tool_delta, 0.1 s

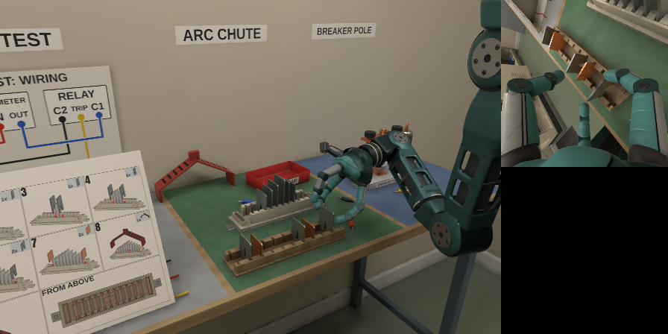R 174 414 764, -62 70 -35, 62 71 34, 72, tips 0 -44 152, 38 22 152, -38 22 152. Base. Camera 1361, 0 38 93, 100 1 0

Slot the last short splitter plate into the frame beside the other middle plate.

R501501500500500500490t500507500i494496500m507496500 B500500500
